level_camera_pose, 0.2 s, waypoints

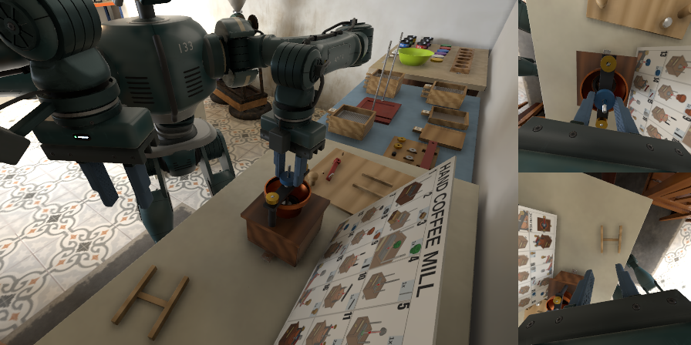R -182 239 256, -1 100 0, -100 -1 9, 40. L 55 325 406, 0 100 0, 74 0 -68, 35. Base. Camera 512, -1 62 79, 100 2 0
R455560314499600500400499509040 L514581352500600500574500432035 B500500500

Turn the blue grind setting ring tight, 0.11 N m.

L514582352500600501557501418025
